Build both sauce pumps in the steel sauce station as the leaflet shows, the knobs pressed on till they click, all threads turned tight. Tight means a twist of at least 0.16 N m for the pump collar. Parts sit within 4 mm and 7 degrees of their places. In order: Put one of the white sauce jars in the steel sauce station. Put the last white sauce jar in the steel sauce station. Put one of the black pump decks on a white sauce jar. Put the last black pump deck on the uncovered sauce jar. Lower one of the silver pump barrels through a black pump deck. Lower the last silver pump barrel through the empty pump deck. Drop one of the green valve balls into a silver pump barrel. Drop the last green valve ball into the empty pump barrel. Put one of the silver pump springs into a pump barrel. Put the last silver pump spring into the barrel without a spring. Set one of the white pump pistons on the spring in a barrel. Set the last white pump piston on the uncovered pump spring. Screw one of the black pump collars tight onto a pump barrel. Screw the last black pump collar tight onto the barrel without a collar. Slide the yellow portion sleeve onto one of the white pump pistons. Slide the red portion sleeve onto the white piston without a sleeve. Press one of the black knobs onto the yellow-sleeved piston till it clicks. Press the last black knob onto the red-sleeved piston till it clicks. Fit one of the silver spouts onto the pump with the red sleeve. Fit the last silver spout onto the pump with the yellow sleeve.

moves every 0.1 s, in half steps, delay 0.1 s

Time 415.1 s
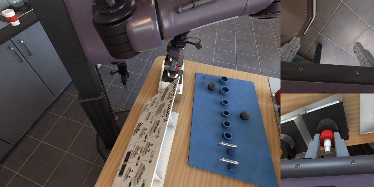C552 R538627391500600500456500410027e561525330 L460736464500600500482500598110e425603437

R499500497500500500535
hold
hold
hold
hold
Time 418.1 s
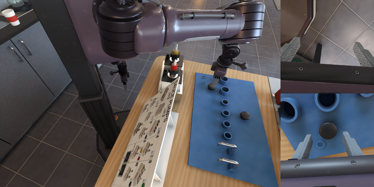C552 R599662394500600499456500410062e561552345 L460736464500600500482500598110e425603437

R498542499e490546513
R496536498
R497524496
R501510498
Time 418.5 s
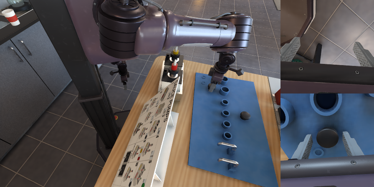C552 R599670394500600499456499410062e559558346 L460736464500600500482500598110e425603437

hold
hold
hold
R498498499502500501460
R498498499502500501460
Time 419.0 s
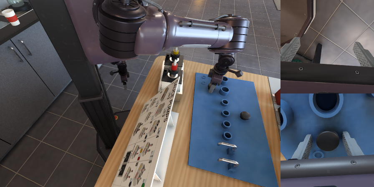C552 R599671394500600500456500410062e558559347 L460736464500600500482500598110e425603437

R497498496500500500460
hold
hold
R499498497500500500460
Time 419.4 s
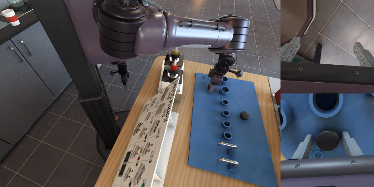C552 R599671394500600500456500410046e559559347 L460736464500600500482500598110e425603437

R498498499500500500490
R498498499500500500490
R498494499501500498490
R499484497
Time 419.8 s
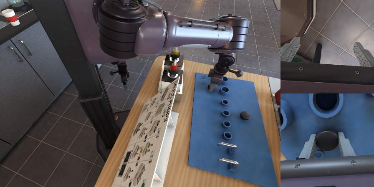C552 R599671394500600500456500410042e558559347 L460736464500600500482500598110e425603437

R499466497
R497448496
R494428499
R488410503
